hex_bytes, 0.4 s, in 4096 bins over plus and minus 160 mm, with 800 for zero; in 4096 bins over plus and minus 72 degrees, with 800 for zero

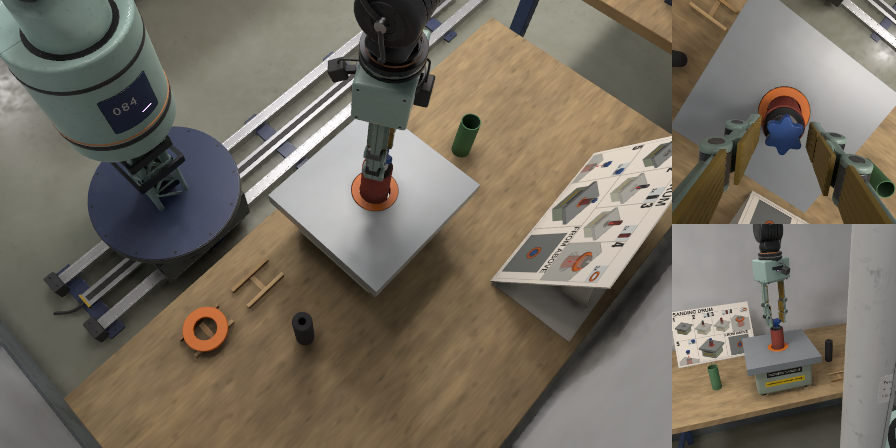R 76 810 505, 0 100 0, 28 0 96, 55. Camera 1113, 0 91 42, 100 0 0

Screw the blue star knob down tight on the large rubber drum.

7FE8027FA7FE80177AAF6
